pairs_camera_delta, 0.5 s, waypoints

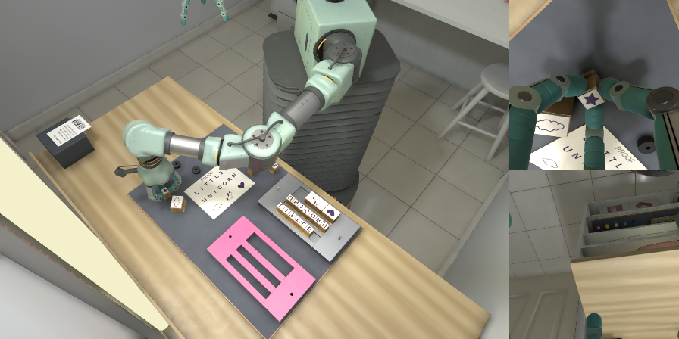R -175 -543 1166, 1 57 82, 13 81 -57, 142, tips 0 -82 147, 71 41 147, -71 41 147. L -264 60 987, 1 57 82, -64 -63 44, 16, tips 0 14 146, 15 -7 147, -15 -8 146. Base. Camera 882, -1 -57 -82

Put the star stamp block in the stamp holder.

R: position x=+0 y=+0 z=+0 rotation rx=-0.1 ry=+0.0 rz=+0.0 | L: position x=+21 y=-16 z=-37 rotation rx=+0.0 ry=-4.9 rz=-7.3 grip=-15 thumb thumb_x=+0 thumb_y=-2 thumb_z=-1 index index_x=-7 index_y=+3 index_z=-3 middle middle_x=+6 middle_y=+2 middle_z=-2
